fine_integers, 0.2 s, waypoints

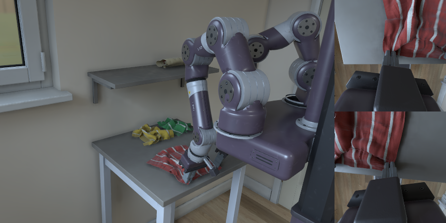R 285 -47 803, 33 8 -94, 24 -97 0, 2. L 284 130 803, 33 -6 -94, -18 -98 0, 4. Base. Camera -332 803 1407, 70 -63 -35, -66 -75 5
28522,-4738,80278,-30318,-3640,-5334,239,28378,12996,80345,30489,-2756,5286,371,0,0,0

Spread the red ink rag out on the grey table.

28535,-4748,80300,-30317,-3631,-5325,512,28397,12992,80361,30485,-2762,5282,582,12,0,-1
